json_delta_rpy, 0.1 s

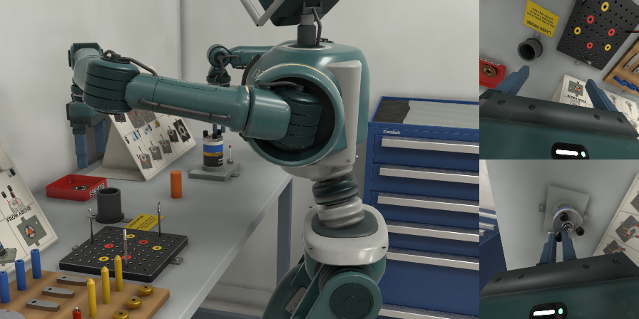R 272 -471 134, 0 -1 -100, 97 24 -1, 12. L 483 21 188, 0 0 -100, 0 100 0, 110. Base. Camera 28 1324 570, 10 -95 -28, -99 -10 1

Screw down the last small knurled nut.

{"right": {"position": {"x": -0.1, "y": 0.1, "z": 0.0}, "rotation": {"roll": -0.3, "pitch": -0.4, "yaw": -12.1}, "grip": 0.00}}
